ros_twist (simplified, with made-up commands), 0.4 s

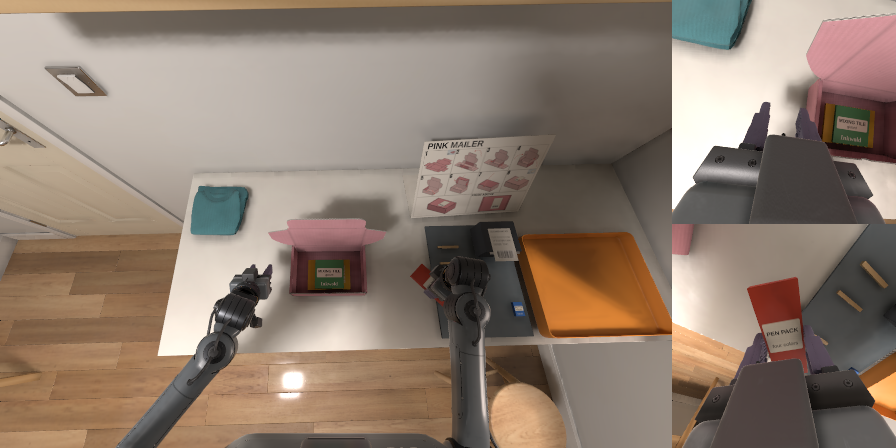R 326 -298 137, 0 -2 -100, 70 -71 1, 53. L 371 223 154, 61 0 -79, 0 -100 0, 39. Base. Head 0 69. Camera 216 0 932, 36 0 -93, 0 -100 0

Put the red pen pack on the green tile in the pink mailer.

right_twist: {linear: {x: 0.073, y: 0.316, z: -0.007}, angular: {x: 0.00, y: 0.01, z: 0.99}}
right_gripper: {position: 0.042}
left_twist: {linear: {x: 0.000, y: 0.000, z: 0.000}, angular: {x: 0.00, y: 0.00, z: 0.00}}
left_gripper: {position: 0.039}
cmd_vel: {linear: {x: 0.000, y: 0.000}, angular: {z: 0.000}}
head: {pan: 0.00, tilt: 0.00}
